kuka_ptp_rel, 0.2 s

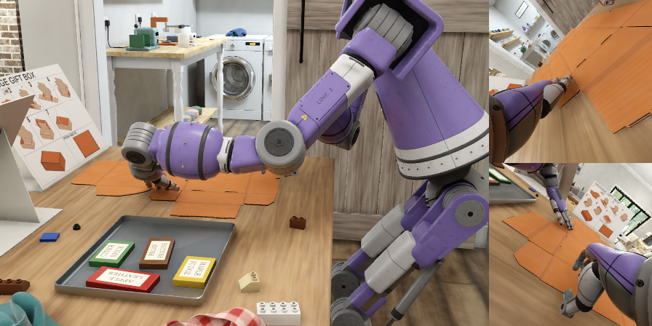R joints 37 13 -73 131 -28 -107 62, 296 40 812, 8 0 -100, 100 2 8, 27, tips 16 18 107, 16 76 108, 6 43 74, -10 40 66. L joints 63 25 -18 63 69 -82 -88, 566 207 764, 16 -2 -99, -5 100 -3, 31, tips 55 -104 74, 28 -144 96, 4 -155 101, -18 -145 98. Torso joints 415. Base. Camera 164 1384 1248, 15 -95 -29, -99 -16 1

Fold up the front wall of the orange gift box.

R: PTP_REL {A1 -1.46, A2 1.99, A3 1.42, A4 -2.89, A5 0.85, A6 5.55, A7 0.65}
L: PTP_REL {A1 0.03, A2 -0.04, A3 0.02, A4 -0.33, A5 0.04, A6 0.07, A7 -0.24}
L: GRIP(15.5)
L: SET_index({index_x -1.4, index_y 1.1, index_z 0.4})
